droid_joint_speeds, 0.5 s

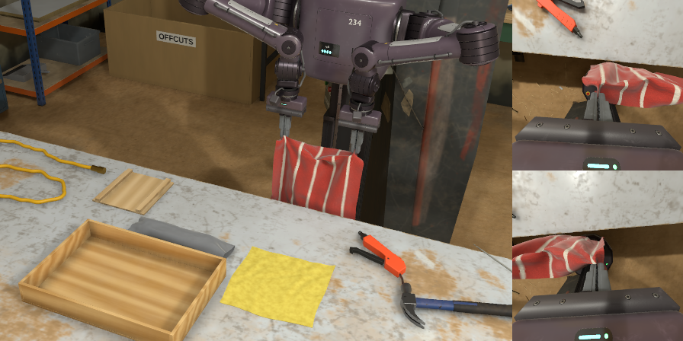R joints 112 33 -115 140 -68 2 13, 284 -108 210, 0 0 -100, 1 -100 0, 2. L joints 109 34 -112 140 -71 1 14, 283 111 210, 0 0 -100, 1 -100 0, 3. Torso joints 812. Base. Camera 1888 413 1114, -80 -30 -53, -37 93 3

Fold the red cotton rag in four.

[0.01, 0.01, 0.02, 0.01, -0.01, 0.03, 0.00, 0.96, 0.02, 0.01, 0.02, 0.01, -0.01, 0.03, 0.00, 0.96, -0.082, 0.000, 0.000, 0.000]
